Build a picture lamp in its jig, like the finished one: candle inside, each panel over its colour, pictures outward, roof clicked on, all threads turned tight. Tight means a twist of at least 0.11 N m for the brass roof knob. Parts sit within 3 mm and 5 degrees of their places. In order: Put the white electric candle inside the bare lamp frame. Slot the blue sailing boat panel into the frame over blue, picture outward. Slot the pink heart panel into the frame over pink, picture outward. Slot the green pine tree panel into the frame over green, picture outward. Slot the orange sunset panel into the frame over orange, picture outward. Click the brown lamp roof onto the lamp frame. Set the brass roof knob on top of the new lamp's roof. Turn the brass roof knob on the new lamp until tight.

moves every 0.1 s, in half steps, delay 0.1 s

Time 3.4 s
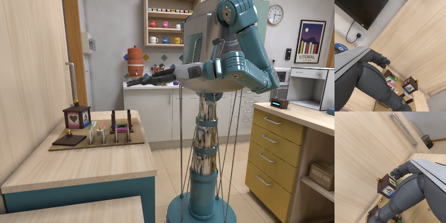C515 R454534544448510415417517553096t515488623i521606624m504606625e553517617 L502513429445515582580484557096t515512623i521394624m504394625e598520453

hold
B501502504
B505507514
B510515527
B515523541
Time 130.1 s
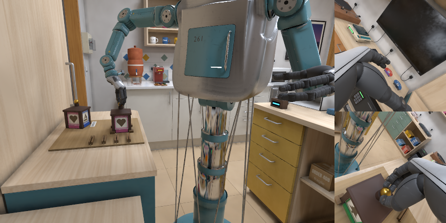C515 R439555502499600500563500422017t516530624i524562625m506562625e444448550 L564513361409515538535484592096t515512623i521394624m504394625e631520434

R498502500500448500500t499499500i500502500m500502500
R500500500500422500500t499498499i500502500m500503500
R498500502500400502500t499498500i500503500m500503500
R498500502502390502500t499496500i499503500m500504500e500586482
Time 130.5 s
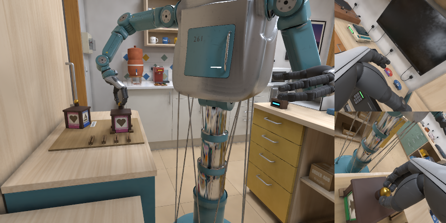C515 R439555502500600499591500458022t515527624i524564625m506564625e445460550 L564513361409515538535483592096t515512623i521394624m504394625e631520434

R498500500502388502500t500498500i500504500m500504500
R498500498502386502500m500504500
R500502498502386502500
R500500498502386502500t500499500i500501500
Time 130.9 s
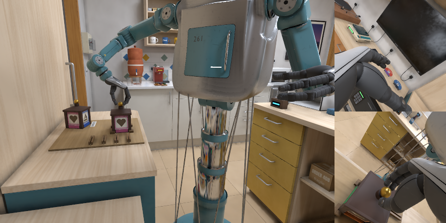C515 R439555502499600499593501537028t515525624i524568625m506568625e444474544 L564513361409515538535483592096t515512623i521394624m504394625e631520434

R502500500502388500500
R502500500502388500500
R502500500502388502500
R502500500502388502500
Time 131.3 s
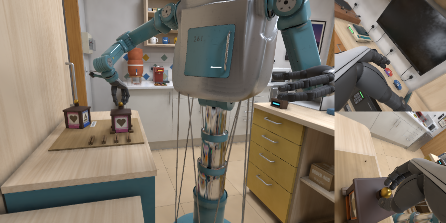C515 R439555502500600499536501593030t515524624i524569625m506569625e444478540 L564513361409515538535483592096t515512623i521394624m504394625e631520434

R500500500500388502500
R500500500500388500500
R500500500502394500500
R500500500502416500500
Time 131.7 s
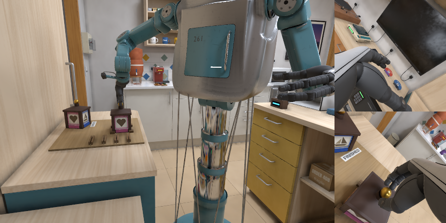C515 R439555502500600500456500590030t515524624i524569625m506569625e444475543 L564513361409515538535483592096t515512623i521394624m504394625e631520434

R500500500500442500500
R500500500500470500500
hold
hold
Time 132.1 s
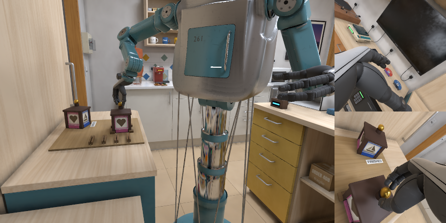C515 R440555502500600500427500569030t515524624i524569625m506569625e444472545 L564513361409515538535484592096t515512623i521394624m504394625e631520434

Rt500502500i500497500m500498500
Rt500504500i500495500m500496500
Ri500495500m500496500
Rt500503500i500496500m500496500
Rt500503500m500496500
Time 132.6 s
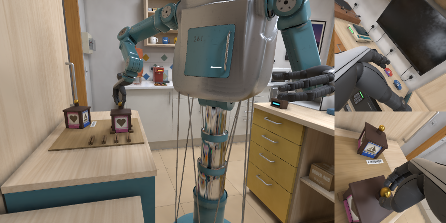C515 R440555502500600500427500569022t515528624i524564625m506566625e444472545 L564513361409515538535483592096t515512623i521394624m504394625e631520434

hold
Rt500499500m500501500
Rt501513496i499492497m500495497
Rt503526490i498486495m500488494
R500502500498506500500t503529488i498485494m499486494
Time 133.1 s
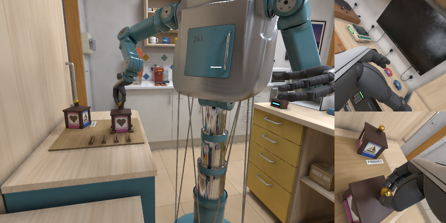C515 R440555502500600500427500569016t515531623i524562625m506562624e444472545 L564513361409515538535483592096t515512623i521394624m504394625e631520434

R500502500500516500500t502523492i498488496m499490496
R500504500500534500500t502522492
R500504500500552500500t503520493m500492497
R500504500498578500500
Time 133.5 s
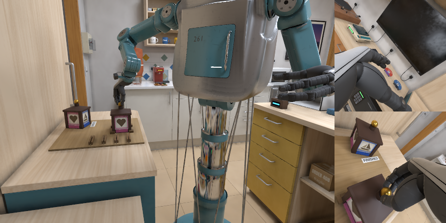C515 R439555502499600500445500583014t514531623i524561625m505561624e444475543 L564513361409515538535483592096t515512623i521394624m504394625e631520434

R500504500498600500500t504518494i498490497m500493498
R498504500500612498500t503517495i498491497
R498506500500614498500t503515495i498492497m500494498
R500506500500614500500t503514496i499492498
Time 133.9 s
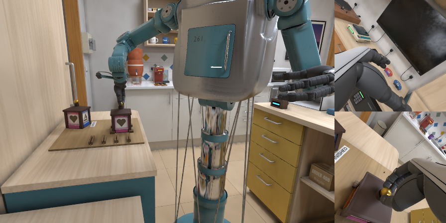C515 R439555502499600500518500598015t514531623i523561625m505561624e444479540 L564513361409515538535483592096t515512623i521394624m504394625e631520434

R500504500498614500500t503513496i499493498m501495498
R498506500498614500500
R498506500498614500500t503512497
R498506500498614500500
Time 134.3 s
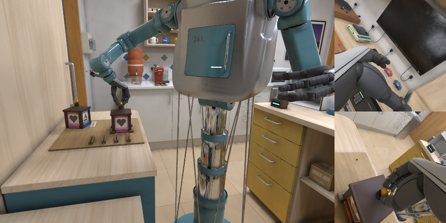C515 R439555502499600500578501563015t514531623i524561625m506562624e444477542 L564513361409515538535483592096t515512623i521394624m504394625e631520434

R498506500498614500500
R498504500498614500500
R498504500498614498500
R498506500498614498500m499496499
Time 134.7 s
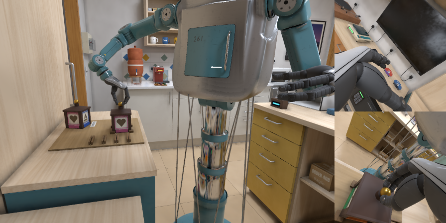C515 R440555502500600500597500476016t515531624i524561625m507561624e445463549 L564513361409515538535484592096t515512623i521394624m504394625e631520434

R498504500498608500500
R498504500500588500500t502512497i499494498
R496506502500562500500
R496506502500532500500
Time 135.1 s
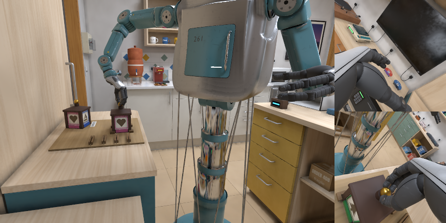C515 R439555502500600500564500423016t515531624i524561625m506561624e444448550 L564513361409515538535484592096t515512623i521394624m504394625e631520434

R498506502500512502500
hold
hold
R498504500500492500500t501508498i499495499m500497499
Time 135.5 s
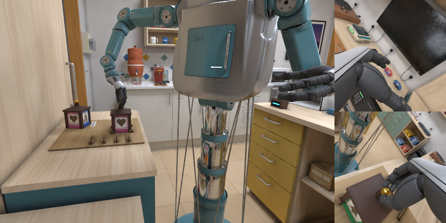C515 R439555502499600500560500420015t515531624i524562625m506561624e444447550 L564513361409515538535483592096t515512623i521394624m504394625e631520434

R498502500500482500500t500503500i500498500m500499500
R498502500500466500500t500499500i500501500m500501500
R498502500500446500500i500501500m500502500
R500502500500420502500t499498500i500502500m500502500
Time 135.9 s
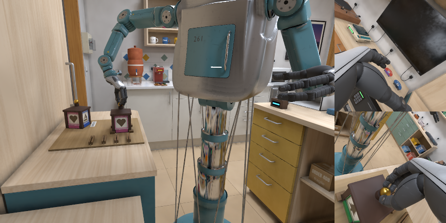C515 R439555502500600499577500437019t516529624i525563625m506562624e444452550 L564513361409515538535483592096t515512623i521394624m504394625e631520434

R500502500502400502500t499498500i500502500m500503500
R498502500502390502500t499497500i500504500m500504500e502590484
R496500500502388502500t500497500
R496500498502386502500
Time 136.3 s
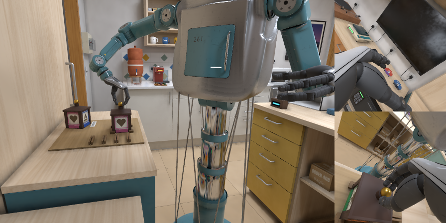C515 R439555502500600499600501507025t515526624i525567626m506566624e444469547 L564513361409515538535483592096t515512623i521394624m504394625e631520434

R500500500502386502500t500499500i500502500m500502501
R500500500502386502500
R500500498502388502500t500499500i499501500
R502500498502388500500m501501500
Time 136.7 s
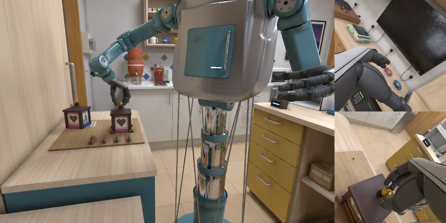C515 R439555502499600499570501571028t515525624i525569626m506568625e444476542 L564513361409515538535484592096t515512623i521394624m504394625e631520434

R502500498502388500500
R500500500502388502500
R500500500500388502500
R500500500500388500500
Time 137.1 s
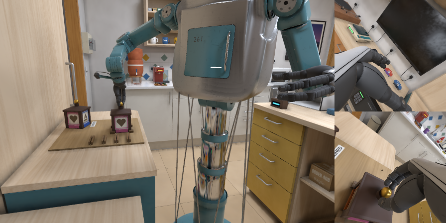C515 R439555502499600499485500599029t515525624i524569626m507569625e444478541 L564513361409515538535483592096t515512623i521394624m504394625e631520434

R502500500502394500500
R502500500502416502500
R500500500500442500500
R498500500500470500500
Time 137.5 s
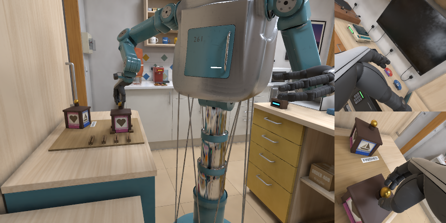C515 R440555502499600500430500572029t515525624i524569626m507569625e444473545 L564513361409515538535484592096t515512623i521394624m504394625e631520434

R500500500500490500500
R500500500
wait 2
Rt500504500i500495500m500495500
hold
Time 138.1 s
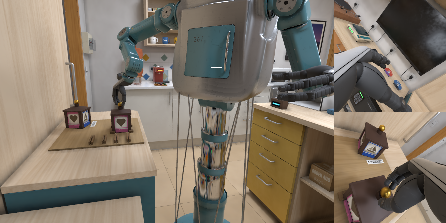C515 R440555502500600500427500568029t515525624i524569626m507569625e444472545 L564513361409515538535483592096t515512623i521394624m504394625e631520434

Rt500504500i500494500m500495500
Rt500504500i500496500m500496500
Rm500499500
Rt499500500
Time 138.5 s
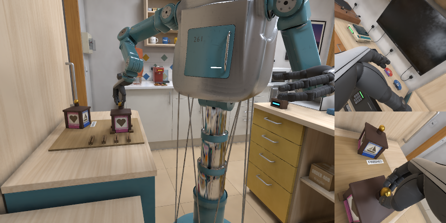C515 R439555502499600500427500568019t515529624i524563626m507564626e444472545 L564513361409515538535483592096t515512623i521394624m504394625e631520434

Rt501512496i499493497m499493497
Rt502524491i498487495m499488494
R500502500500504500500t503526490i498486495m499487494
R500504500500510500500
R500504500500524500500t502523492
R500506500498542500500t502522492i498488496m500489496
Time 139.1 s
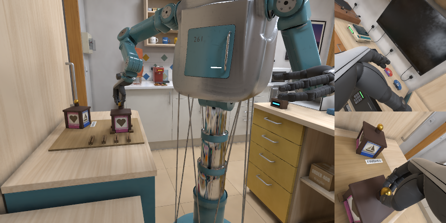C515 R439555502499600500433499574015t515531623i524561625m506562624e444474545 L564513361409515538535483592096t515512623i521394624m504394625e631520434

R500508500498566500500t503521493i498489496m500490496
R498508500500592500500t503519494i498490497m499491497
R498506500500608498500t504517494i498492497m499492497
R500508500498612498500t504516495
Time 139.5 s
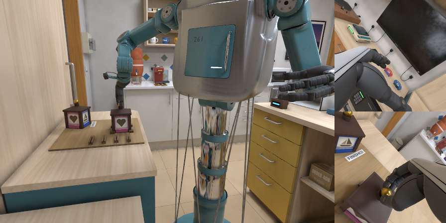C515 R439555502499600500487500599015t514531624i524560625m506562625e444479541 L564513361409515538535483592096t515512623i521394624m504394625e631520434

R500508500498614498500t504514496i498493498m500493498
R500506500498614500500
R498506498500614500500t504516495i498491497m500492497
R498508498500614498500
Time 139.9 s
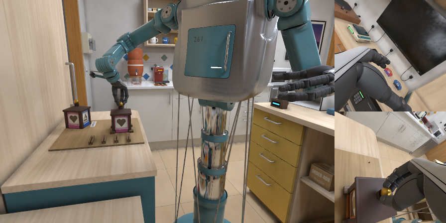C515 R439555502499600500555501583016t515531624i524561625m506562625e444479540 L564513361409515538535484592096t515512623i521394624m504394625e631520434

R498508500498614498500
R498506500498614500500
R498506500498614500500t503518494i498490497
R498506500498614500500
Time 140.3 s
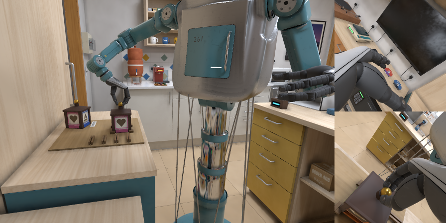C515 R439555502500600500600500507015t515531624i524561625m507562624e445470547 L564513361409515538535484592096t515512623i521394624m504394625e631520434

R498506498498614500500
R498506498498614500500
R496506498500600500500
R496506500500576500500
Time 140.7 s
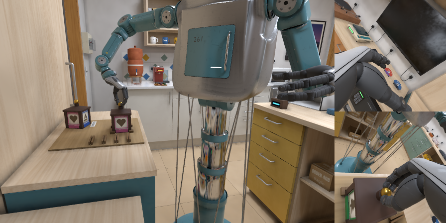C515 R440555502500600500576500435015t512531623i524560625m507562625e444452550 L564513361409515538535484592096t515512623i521394624m504394625e631520434

R494506499500548500500t507517495i498492497
hold
R494506499500508502500
Rt510516495i498493498
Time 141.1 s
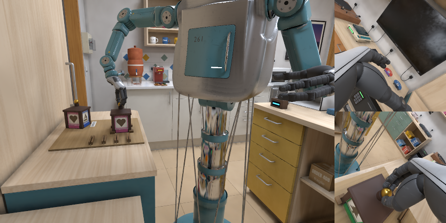C515 R440555502500600500561500421015t511531623i524559625m507563625e444448550 L564513361409515538535484592096t515512623i521394624m504394625e631520434

hold
hold
hold
R494504499500496500500t509514496i498493498m499492498
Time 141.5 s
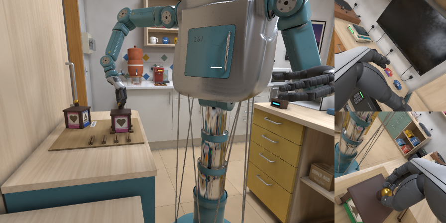C515 R440555502500600500561500420015t512531623i524560625m507563625e444447550 L564513361409515538535484592096t515512623i521394624m504394625e631520434

R494502499500486500500t504506499i499497499m500496499
R494500497500466502500t499500500i500500499m500500499
R496500498500444502500t499499500i500501500m500501500
R498500498500422502500t499499500i500502500m500502500
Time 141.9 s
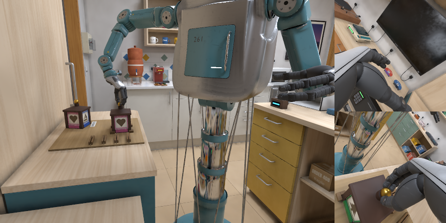C515 R439555502500600499578500437018t513529624i524562625m507563625e444452550 L564513361409515538535483592096t515512623i521394624m504394625e631520434

R496500500502414502500t499498499i500502500m500503500
R496500502502442502500t500497500i500503500m500504500
R496500502502478500500t501496500i500506500m500504500
Rt502497501i499506500
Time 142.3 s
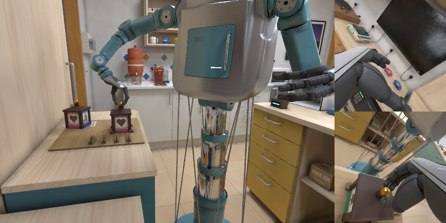C515 R439555502499600500597501474025t512526624i524566625m507567625e445462550 L564513361409515538535483592096t515512623i521394624m504394625e631520434

Rt502498501i499504500
Rt502499500i500501500m500501500
hold
Rt501500500
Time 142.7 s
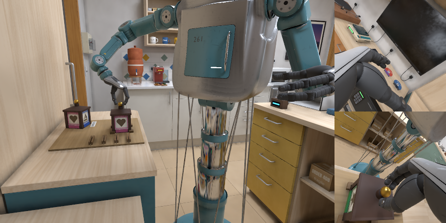C515 R439555502499600500596500474030t514525624i524570625m507569625e445463550 L564513361409515538535483592096t515512623i521394624m504394625e631520434

Rt501504500i500495500m500496500
hold
Ri500495500m500496500
Rt500503500i500495500m500496500
